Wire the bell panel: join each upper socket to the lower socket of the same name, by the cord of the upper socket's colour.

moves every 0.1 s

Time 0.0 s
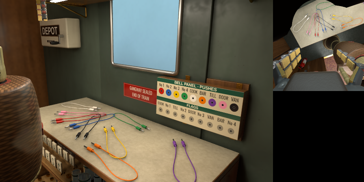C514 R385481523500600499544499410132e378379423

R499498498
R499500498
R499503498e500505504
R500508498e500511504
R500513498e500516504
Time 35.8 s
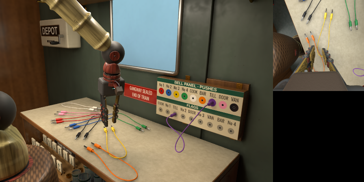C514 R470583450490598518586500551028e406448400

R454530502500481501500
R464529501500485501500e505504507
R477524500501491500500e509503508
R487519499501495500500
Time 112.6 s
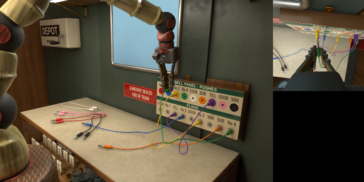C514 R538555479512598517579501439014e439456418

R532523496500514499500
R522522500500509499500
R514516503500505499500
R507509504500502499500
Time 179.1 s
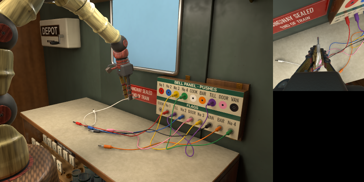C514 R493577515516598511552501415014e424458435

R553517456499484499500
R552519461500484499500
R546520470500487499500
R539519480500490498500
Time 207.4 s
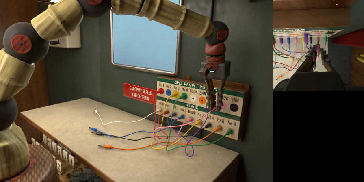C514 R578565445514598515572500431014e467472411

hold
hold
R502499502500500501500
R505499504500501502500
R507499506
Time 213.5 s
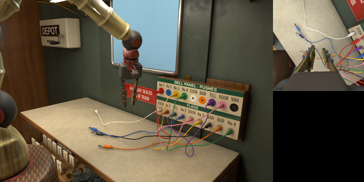C514 R489573482493598519594500533028e421451413

R443521527500479501500
R443522527500479501500
R444524527500479501500
R446526526501479501500
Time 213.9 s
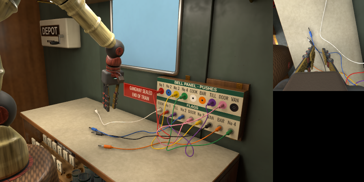C514 R466582493488598515581501559028e417452418

R448529524501480501500
R456529521501484500500
R466528517501487500500
R478522511501492501500
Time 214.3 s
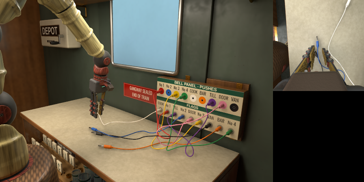C514 R449594501485598513566500575028e416455425

R487518505501495501500
R495511502
R498506500
R500502500
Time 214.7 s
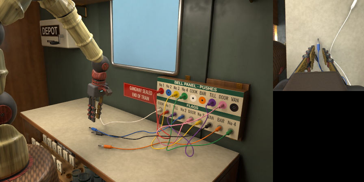C514 R447599502484598513564500577028e417458429

R500501499
hold
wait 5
R500498498
hold
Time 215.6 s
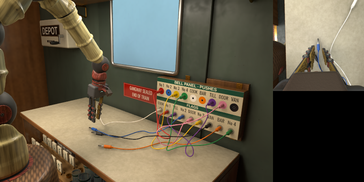C514 R447599502484598513564500577028e417458429

R500498498
hold
hold
R499501500500498500500
R498505502500496500500
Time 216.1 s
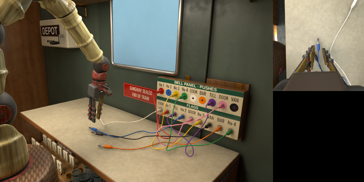C514 R448600502484598513563500577028e417458429

R497514503500495500500
R498522502500496500500
R499526500
R499525499
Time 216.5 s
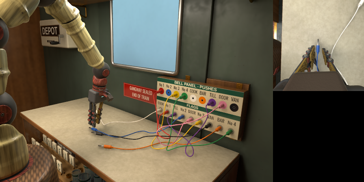C514 R447608503483598511559501581028e420462435

R499520499
R500515499
R500508499
R500503499
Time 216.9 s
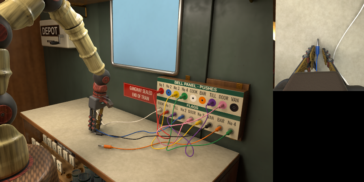C514 R447614503483598511559501581028e423465438

hold
hold
R499502499501500500472
hold
hold
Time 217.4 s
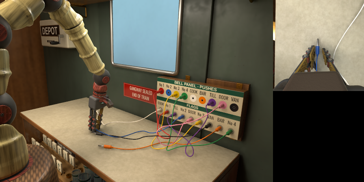C514 R447615503483598511559501581028e423465439

hold
hold
R500502499
hold
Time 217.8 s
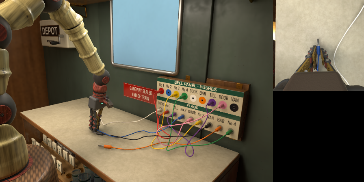C514 R447615503483598511559501581015e423466439

hold
hold
hold
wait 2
R500493499
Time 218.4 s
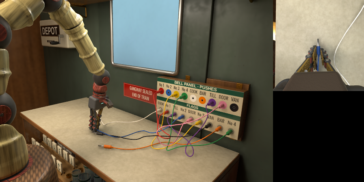C514 R447615503482598511559501580014e423466439

R501483498500501500500
R504467496500504500500
R510454494500507501500
R518445491500513500500
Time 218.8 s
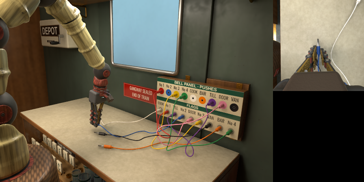C514 R449604502483598513563501577014e420460432

R525443488499518500500
R531444488499522500500
R535448487500524500500
R537453486500526500500
